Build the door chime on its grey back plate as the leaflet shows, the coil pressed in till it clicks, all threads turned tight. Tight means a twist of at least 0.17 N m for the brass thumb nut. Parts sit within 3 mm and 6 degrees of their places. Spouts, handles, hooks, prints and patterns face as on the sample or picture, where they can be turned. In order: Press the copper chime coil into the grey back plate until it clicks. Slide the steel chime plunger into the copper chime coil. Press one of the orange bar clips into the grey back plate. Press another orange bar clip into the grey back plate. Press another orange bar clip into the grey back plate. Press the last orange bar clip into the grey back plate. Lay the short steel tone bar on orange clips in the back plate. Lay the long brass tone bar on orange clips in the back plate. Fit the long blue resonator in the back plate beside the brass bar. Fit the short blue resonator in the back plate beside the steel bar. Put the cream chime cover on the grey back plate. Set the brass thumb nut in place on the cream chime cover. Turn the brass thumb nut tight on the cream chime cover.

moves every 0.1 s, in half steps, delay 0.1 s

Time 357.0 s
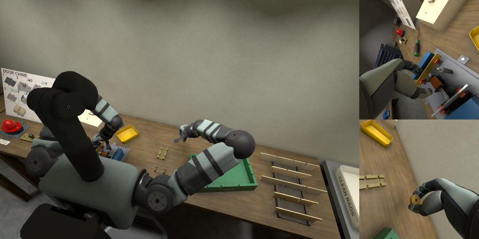C546 R517704411500600500474500597020t512521604i520553605m505554605r492536547e553617337 L403715403499599483597497477050t512492605i520429605m505428605r492466555e404612399

L453478582506504500500
L448494592506504500500
L446498595508504500500
L446496593508504500500
L447492590508504500500
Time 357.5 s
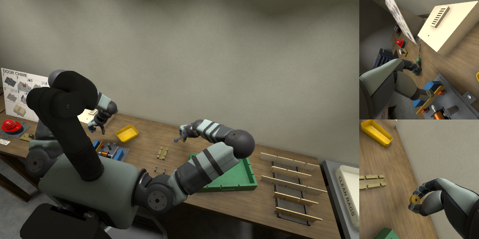C546 R516705411500600500474500597020t512521604i520553605m505554605r492536547e553617337 L391711425499599488596498473054t513494604i520428605m505427605r492466555e394608398

L447488590508504500500
L449486590508506500500
L449482590508506500500
L449478590508504498500
L449474588508504498500
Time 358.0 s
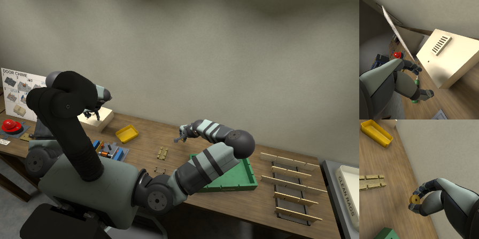C546 R516705411500600500474500597020t512521604i520553605m505554605r492536547e554617337 L377707450499600494595499469054t513494604i520428605m505427605r492466555e390612400

L450476585508504500500
L451480583506504500500
L461500566506502500500
L473526546506502498500
L484540525
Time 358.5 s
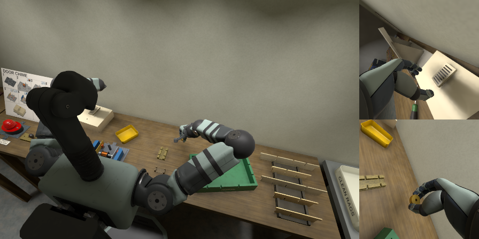C546 R516705411500600500474500597020t512521604i520553605m505554605r492536547e554617337 L365705472500600499594500466054t513494604i520427605m505427605r492466555e388622406

L492540508
Rt503517495i498491497m500495499 L498526501
hold
L499502496
L499500496
